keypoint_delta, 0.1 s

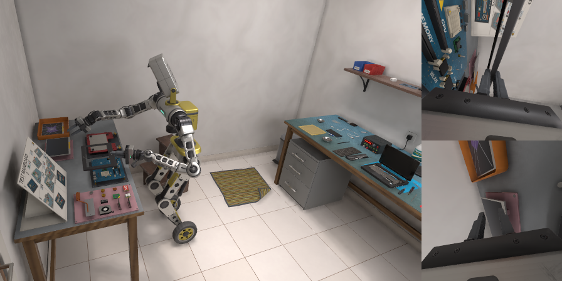R -878 970 1749, -80 53 -30, 48 85 22, 30. L -497 932 1454, -100 0 -7, 0 -100 0, 9. Base. Camera 1050, 5 47 88, 100 -10 0

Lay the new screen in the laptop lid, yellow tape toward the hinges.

R525502460501497491501498490 L500500500500508500500491500 B500500500
